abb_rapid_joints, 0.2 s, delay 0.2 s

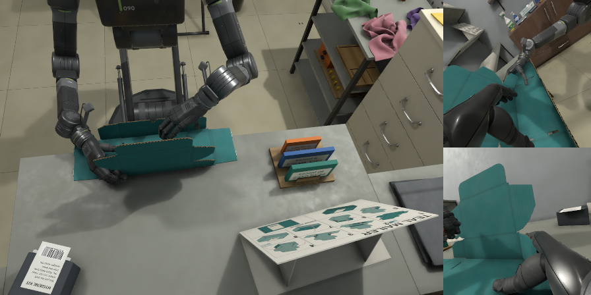R joints 13 14 -7 95 72 -37 -3, 539 -100 818, 27 83 -49, 92 -8 37, 87, tips 34 -2 124, 19 101 124, 4 97 125, -12 93 122, -28 98 106. L joints 46 20 -23 100 66 -94 -37, 483 81 907, 8 -8 -99, -18 98 -9, 96, tips 15 9 124, 21 -103 125, 4 -102 125, -13 -103 122, -28 -100 105. Torso joints 255. Base. Camera 1074 31 1800, -49 16 -86, 16 98 9
T_ROB_R: MoveAbsJ [12.8,14.2,-7.4,94.9,71.6,-36.7,-2.7], vmax, fine, tool0;
T_ROB_R: g_MoveTo 86.6;
T_ROB_R: Set_thumb [33.8,-2.4,123.8];
T_ROB_R: Set_index [18.7,101.2,123.7];
T_ROB_R: Set_middle [4.1,97.2,125.4];
T_ROB_R: Set_ring [-11.8,92.9,121.5];
T_ROB_R: Set_little [-27.9,97.8,105.8];
T_ROB_L: MoveAbsJ [46.1,19.6,-23.3,100.1,66.4,-94.3,-36.6], vmax, fine, tool0;
T_ROB_L: g_MoveTo 96.0;
T_ROB_L: Set_thumb [15.1,9.1,123.9];
T_ROB_L: Set_index [21.3,-102.8,125.2];
T_ROB_L: Set_middle [3.9,-102.0,125.4];
T_ROB_L: Set_ring [-12.5,-103.2,121.8];
T_ROB_L: Set_little [-27.6,-100.0,104.6];
Set_torso [255.2];
Set_base [0.0,0.0,0.0];

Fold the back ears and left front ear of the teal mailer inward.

T_ROB_R: MoveAbsJ [12.1,13.5,-8.0,93.8,72.4,-35.0,-6.9], vmax, fine, tool0;
T_ROB_R: g_MoveTo 95.0;
T_ROB_R: Set_thumb [9.0,-11.3,122.1];
T_ROB_R: Set_index [18.5,100.2,123.9];
T_ROB_R: Set_middle [4.1,97.4,125.3];
T_ROB_R: Set_ring [-11.9,93.0,121.5];
T_ROB_R: Set_little [-28.1,98.2,105.9];
T_ROB_L: MoveAbsJ [39.5,21.8,-17.0,106.5,63.0,-90.3,-22.3], vmax, fine, tool0;
T_ROB_L: Set_thumb [15.4,8.4,124.0];
T_ROB_L: Set_index [21.5,-101.8,125.5];
T_ROB_L: Set_middle [3.9,-102.2,125.4];
T_ROB_L: Set_little [-27.5,-101.2,103.7];
Set_base [0.1,-0.2,0.0];
